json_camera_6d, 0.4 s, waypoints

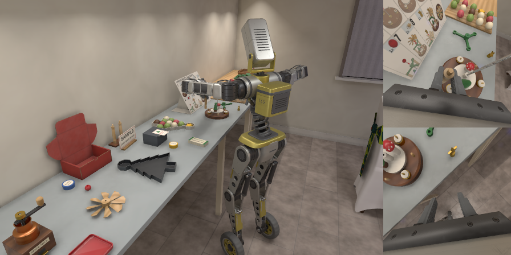R 451 -191 2015, -20 72 67, 84 -23 50, 50. L 114 -237 2049, 21 37 91, 96 11 -27, 19. Base. Camera 774, -1 -91 -41
{"right": {"position": [0.451, -0.191, 2.015], "rotation": [-0.508, -0.657, 0.557, 0.838, -0.228, 0.496], "gripper": 0.050}, "left": {"position": [0.114, -0.237, 2.049], "rotation": [0.194, -0.924, 0.330, 0.958, 0.106, -0.267], "gripper": 0.019}, "base": [0.000, 0.000, 0.000]}

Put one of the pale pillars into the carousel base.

{"right": {"position": [0.451, -0.191, 2.015], "rotation": [-0.508, -0.657, 0.557, 0.838, -0.228, 0.496], "gripper": 0.050}, "left": {"position": [0.136, -0.249, 2.091], "rotation": [0.194, -0.924, 0.330, 0.958, 0.106, -0.267], "gripper": 0.009}, "base": [0.000, 0.000, 0.000]}
